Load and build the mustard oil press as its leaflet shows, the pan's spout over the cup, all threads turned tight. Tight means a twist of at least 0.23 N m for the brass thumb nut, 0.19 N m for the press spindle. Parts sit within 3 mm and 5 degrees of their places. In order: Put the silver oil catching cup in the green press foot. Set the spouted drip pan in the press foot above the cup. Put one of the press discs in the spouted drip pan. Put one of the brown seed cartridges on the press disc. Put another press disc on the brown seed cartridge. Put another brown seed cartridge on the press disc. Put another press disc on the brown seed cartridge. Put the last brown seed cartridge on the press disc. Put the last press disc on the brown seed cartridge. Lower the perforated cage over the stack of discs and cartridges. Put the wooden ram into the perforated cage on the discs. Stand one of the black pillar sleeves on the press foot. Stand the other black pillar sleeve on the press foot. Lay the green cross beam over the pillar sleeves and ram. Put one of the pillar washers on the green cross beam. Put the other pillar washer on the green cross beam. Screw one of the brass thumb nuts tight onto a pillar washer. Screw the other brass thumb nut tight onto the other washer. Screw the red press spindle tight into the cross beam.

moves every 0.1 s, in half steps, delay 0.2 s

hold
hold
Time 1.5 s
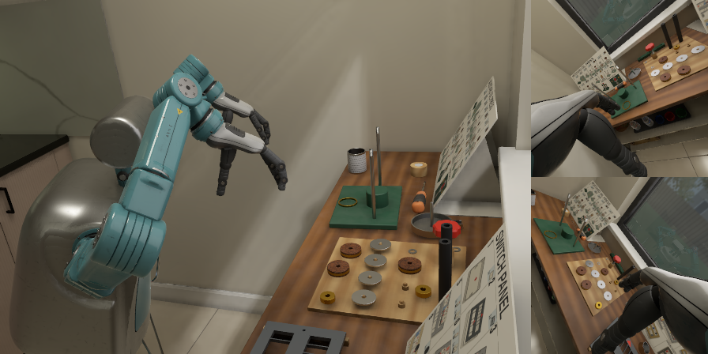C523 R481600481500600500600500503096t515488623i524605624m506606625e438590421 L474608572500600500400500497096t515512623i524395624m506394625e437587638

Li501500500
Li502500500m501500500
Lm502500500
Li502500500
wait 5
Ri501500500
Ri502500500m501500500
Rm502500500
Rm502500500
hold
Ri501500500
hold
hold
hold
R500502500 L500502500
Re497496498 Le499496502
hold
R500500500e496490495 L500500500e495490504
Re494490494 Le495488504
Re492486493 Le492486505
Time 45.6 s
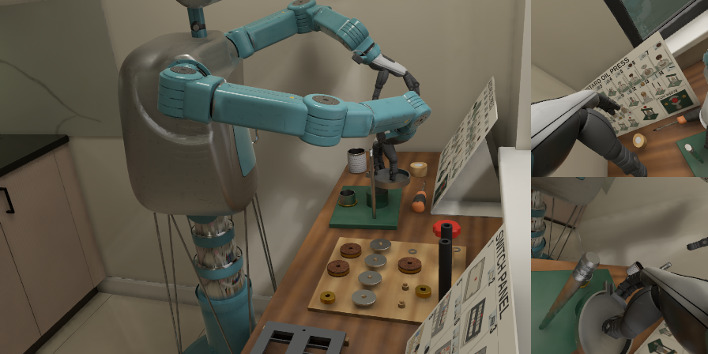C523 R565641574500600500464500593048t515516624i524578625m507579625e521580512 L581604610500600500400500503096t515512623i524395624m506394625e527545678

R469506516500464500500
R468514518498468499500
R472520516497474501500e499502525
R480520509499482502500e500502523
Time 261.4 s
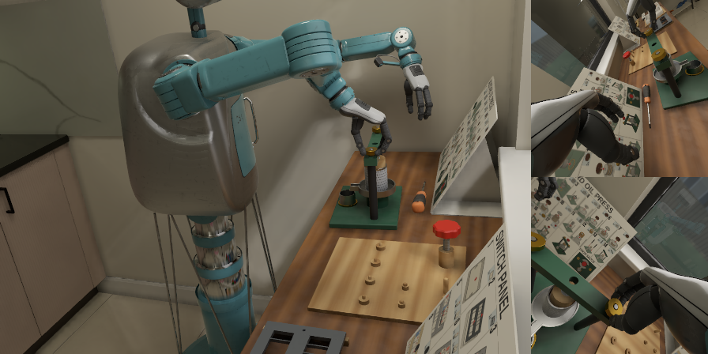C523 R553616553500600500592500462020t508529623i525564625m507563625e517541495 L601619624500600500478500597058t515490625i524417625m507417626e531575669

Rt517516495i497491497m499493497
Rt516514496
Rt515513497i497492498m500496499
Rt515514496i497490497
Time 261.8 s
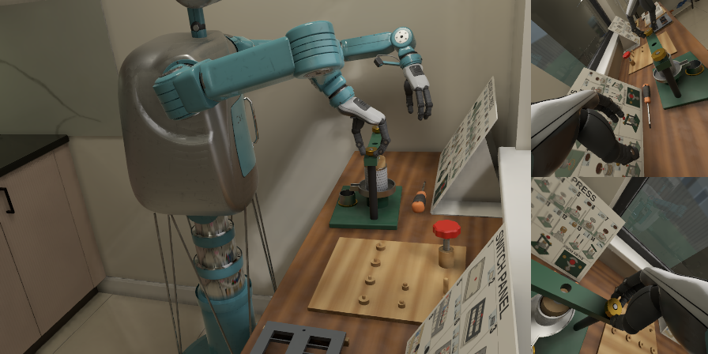C523 R553616553501600500585500448019t508530623i525565625m506562624e518542499 L601618624500600500478500597058t515490625i524417625m507417626e531575669

Rt515517495i498487496m500497499
Rt507509498i499493498m500499499
Rt499500500i501500500m500501500
Rt499499500i500501500m500502500
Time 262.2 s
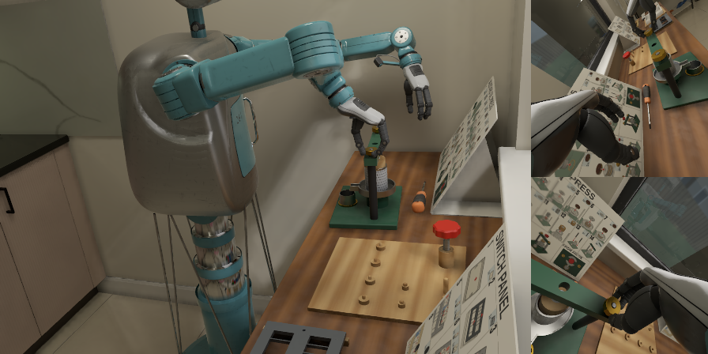C523 R552616552500600500585500447018t510530623i524566626m506559624e518542499 L600618624500600500478500597058t515490625i524417625m507417626e531575669

Rt500498500i500502500m500503500
R503488507t501498500i500502500m500503500
R501468505t501497500i500503500m500504500
R503456499t504491500i500508499m500511500e489468495
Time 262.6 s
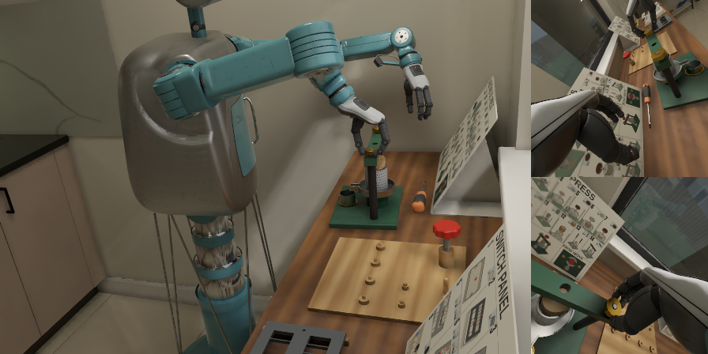C523 R553616553500600500585500447023t508527624i524568626m506562624e519542499 L601618624500600500478500597058t515490625i524417625m507417626e531575670

R504458493t505486501i500512500m500517501e487470490
R514476473t505483501i500516500m500520501
R527496448t503486500i500512500m500515501
R538512422t502492500
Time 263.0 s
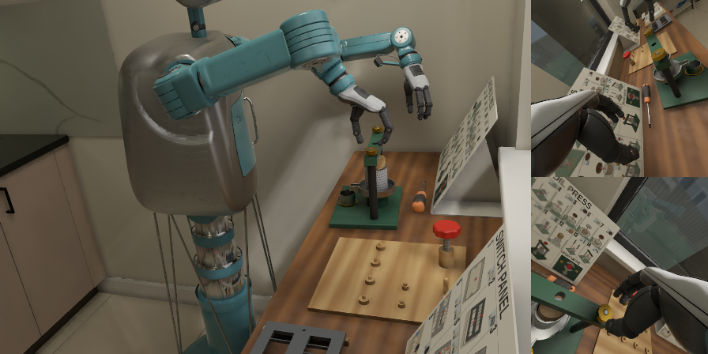C523 R554608551500600500585500448050t513514624i524580626m506579625e516537496 L601618625500600500478500597058t515490625i524417625m507417626e531574670

R544520408500498500500
R548526403i500501500e468518434
R549528401500498500500e469516444
R549528401
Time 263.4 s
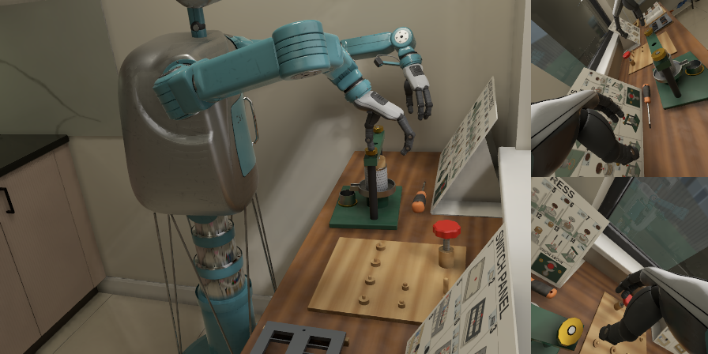C523 R563611533500600500586500448066t515506624i524587625m506587625e510541483 L601619624500600500478500597058t515490625i524417625m507417626e531575670

R549530401498498499500
R546536401
R546540404501498498500
R543550409501498498500e486528477
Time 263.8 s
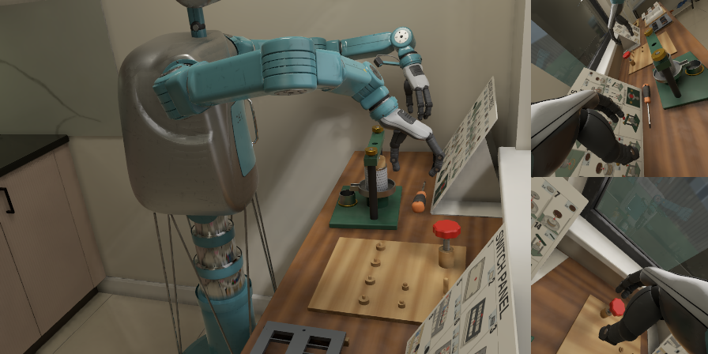C523 R573618512500600500586500450066t515506624i524587625m506587625e505546473 L601619624500600500478500597058t515490625i524417625m507417626e531574669

R539562421
R529564445498498499500
R515556472
R505538491
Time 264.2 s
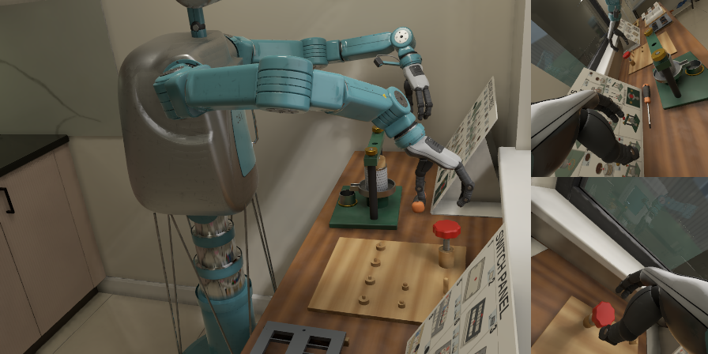C523 R580630496500600500587500451066t515506624i524587625m506587625e503553470 L601619624500600500478500597058t515490625i524417625m507417626e531574669

R501518498
hold
hold
hold
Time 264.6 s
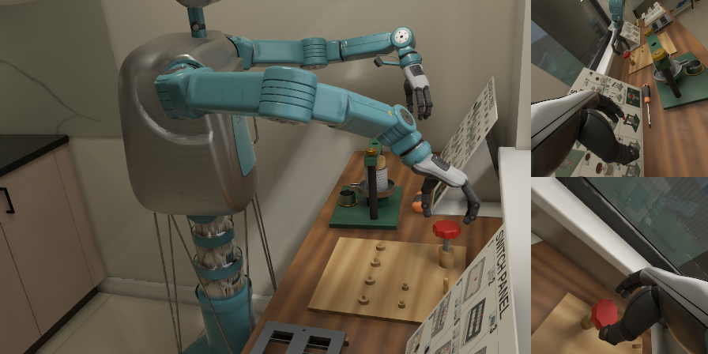C523 R581635495500600500587500451066t515506624i524587625m506587625e504555471 L601618624500600500478500597058t515490625i524417625m507417626e531574669

hold
R499520502t500501500i500499500m500499500
R499538502t501511500i499495500m500495500
R499542502t500502500i500498500m500498500
R502530501t501510500i500495500m500495500
R500518500t500497500i501500500m501500500
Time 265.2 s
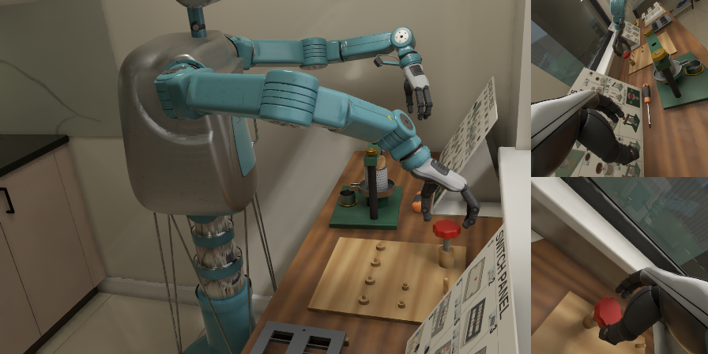C523 R581640495500600500587500451059t515511625i524585625m506585625e505559471 L601619624500600500478500597058t515490625i524417625m507417626e531574669

Re504496505
Ri500501500
Rm500501500
hold
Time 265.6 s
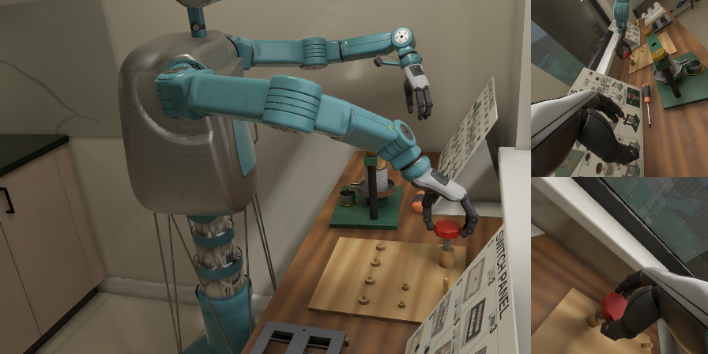C523 R581643495500600500587499451058t515511625i524584625m507584625e505559472 L601618624500600500478500597058t515490625i524417625m507417626e531574669

hold
hold
hold
Rt500503500i500497500m500497500
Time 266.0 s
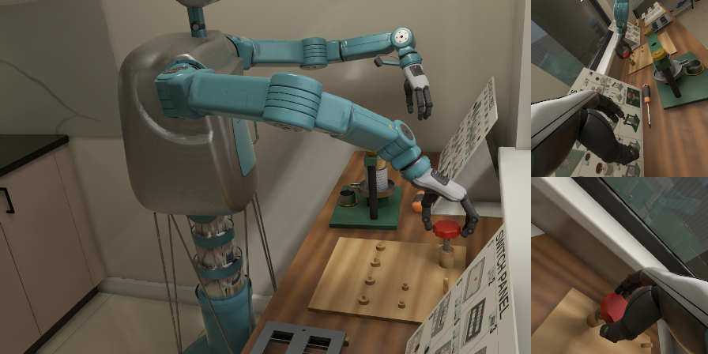C523 R581643495500600500587500451059t515510625i524584625m507584625e505559472 L601619624500600500478500597058t515490625i524417625m507417626e531574669

Rt500505500i500495500m500495500
Ri500495500
Rt500504500i500495500m500495500
Rt500499500i500495500m500495500
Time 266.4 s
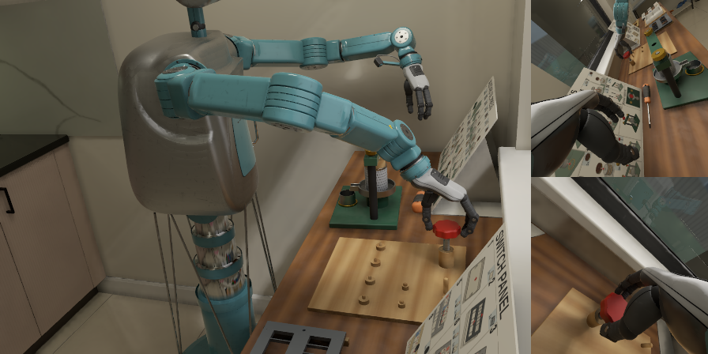C523 R581643495500600500587500451055t515511625i524581625m507582625e505559472 L601619624500600500478500597058t515490625i524417625m507417626e531574669

Ri500495500m499500500
Rt500507499i500498499m500498499
Rt501516498i499497499m500496499
Rt501522497i499494499m500492498
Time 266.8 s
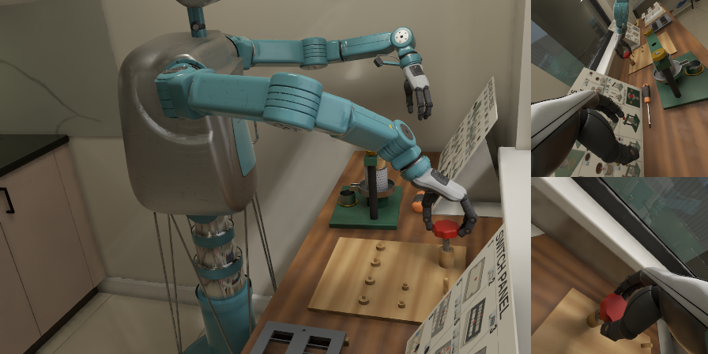C523 R581643495500600500587499451051t515511625i524576626m506578625e505559472 L601619624500600500478500597058t515490625i524417625m507417626e531574669

R500496500t501519497i499492499
R500478500t501519497i499490499m500489498
R500460500i499489499
R502448501
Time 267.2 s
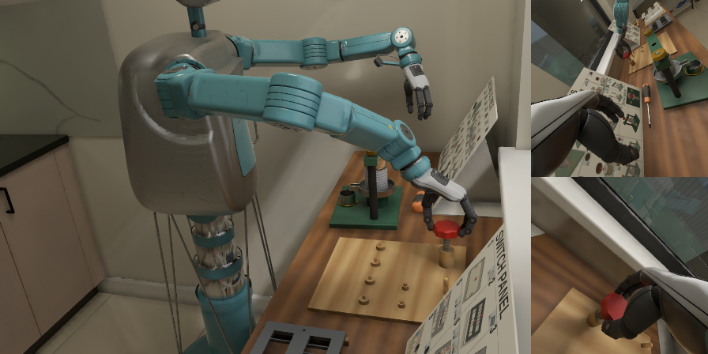C523 R581643495500600500587500451048t515515624i524578625m506579625e505558472 L601619624500600500478500597058t515490625i524417625m507417626e531574669

R500444500i499490499
R499448506
R496452514
R489454538502498501500e501472505
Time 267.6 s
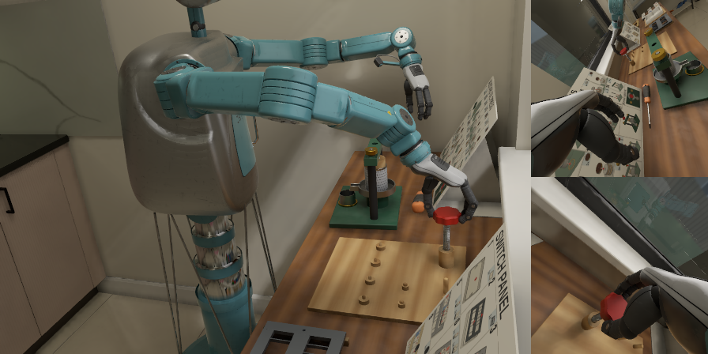C523 R581632495501600500587499451048t515515624i524577626m506578625e503553470 L601619624500600500478500597058t515490625i524417625m507417626e531574669

R484450561e506464513
R478446583500496500500
R474442592
R472442596500496500500
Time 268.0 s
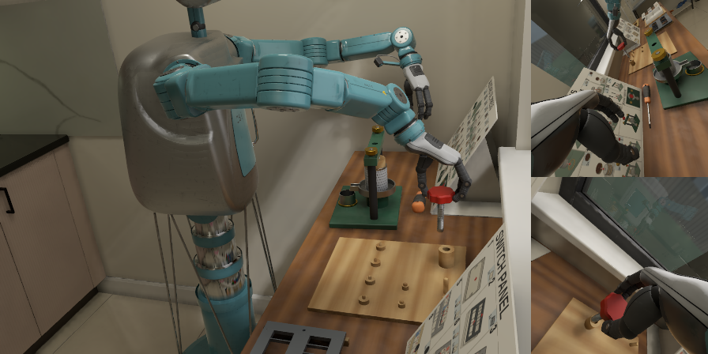C523 R579622504500600500588500452048t515515624i524577626m506578625e504547472 L601619624500600500478500597058t515490625i524417625m507417626e531575670

R473444598e522462541
R473444598499496502500e525462551
R473444598499496502500e523460554
R474444597e523464558
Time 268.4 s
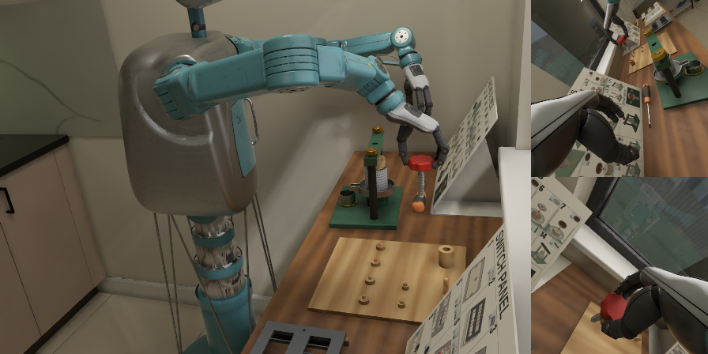C523 R573610524501600500589499454048t515515624i524577626m506578625e509540481 L601618624500600500478500597058t515490625i524417625m507417626e531574669

R474444597500496500500e521466562
R474446597e518468563
R473448598502496501500e515466568
R472450600502496501500
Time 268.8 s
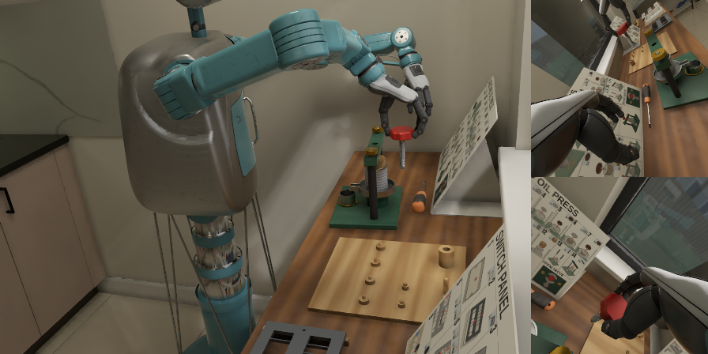C523 R568599545501600500590499457048t515515624i524577626m506578625e513533493 L601619624500600500478500597058t515490625i524417625m507417626e531575670

R472458600500494500500
R474480592
R479502576
R487522548500498500500
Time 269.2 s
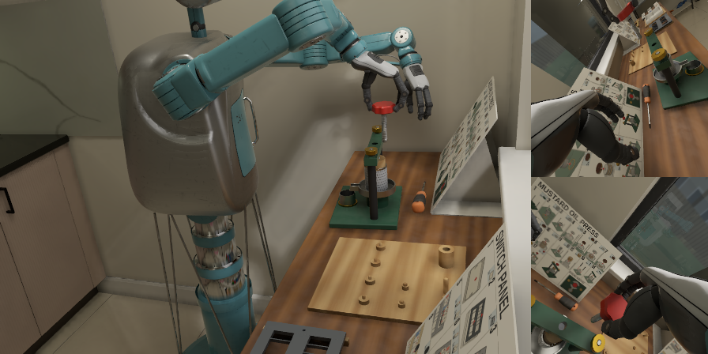C523 R562590565500600500591499459048t515515624i524577626m506578625e516528509 L601619624500600500478500597058t515490625i524417625m507417626e531574669

R494532522
R497526505
hold
hold
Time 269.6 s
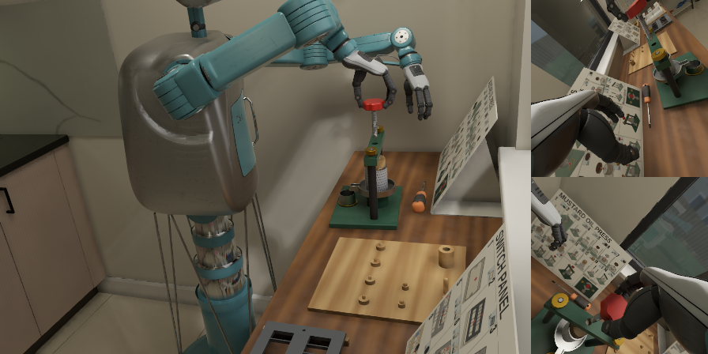C523 R559594574500600499592500460048t515515624i524577626m506578625e518531515 L601619624500600500478500597058t515490625i524417625m507417626e531574669

hold
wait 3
R502502501
R501508503e500498504
R501512503
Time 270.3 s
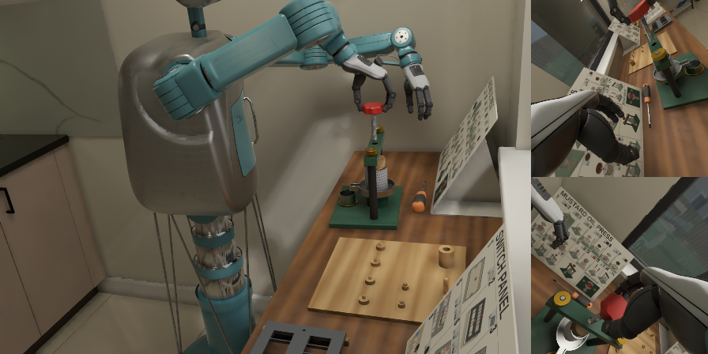C523 R559595574500600500592499460048t515515624i524577626m506578625e518531515 L601619624500600500478500597058t515490625i524417625m507417626e531574669

R499512502
R500508500
hold
hold
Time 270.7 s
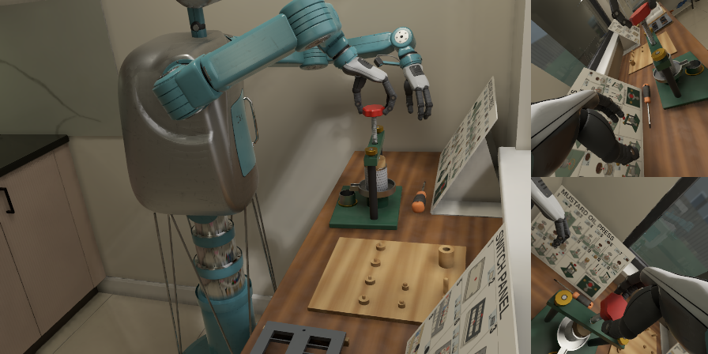C523 R560597574500600500592499460048t515515624i524577626m506578625e519532515 L601619625500600500478500597058t515490625i524417625m507417626e531574669

hold
R500504500
R500508500500508500500
R500508500502546501500
R502504501500588500500e513534567
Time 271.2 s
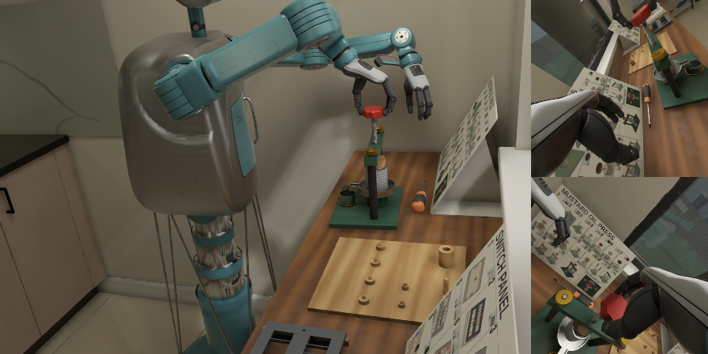C523 R560598574501600500592499460048t515515624i524577626m506578625e519532515 L601619624500600500478500597058t515490625i524417625m507417626e531574669

R502502501500610500500e519564580
R500502500500608500500t504519497m499490497
R500502500500570500500
R499500502498528499500
